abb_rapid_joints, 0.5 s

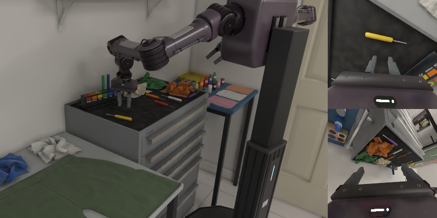R joints 66 94 -86 132 -31 10 64, 404 -188 1158, 35 66 -67, -88 47 0, 110. L joints 15 66 -22 94 -83 -21 46, 412 412 1012, 4 -5 -100, 81 59 0, 33. Torso joints 931. Base. Camera -652 1168 1545, 67 -64 -39, -67 -74 7
T_ROB_R: MoveAbsJ [65.9,93.8,-85.6,132.1,-30.9,9.8,64.1], vmax, fine, tool0;
T_ROB_R: g_MoveTo 110.0;
T_ROB_L: MoveAbsJ [15.0,66.4,-21.7,94.5,-83.2,-20.6,46.2], vmax, fine, tool0;
T_ROB_L: g_MoveTo 32.9;
Set_torso [930.8];
Set_base [0.0,0.0,0.0];

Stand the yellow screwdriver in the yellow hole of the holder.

T_ROB_R: MoveAbsJ [66.1,93.9,-85.5,132.2,-31.1,10.0,64.3], vmax, fine, tool0;
T_ROB_L: MoveAbsJ [18.4,68.6,-28.0,96.0,-83.8,-21.3,27.8], vmax, fine, tool0;
Set_torso [929.2];
Set_base [-0.1,0.0,0.0];
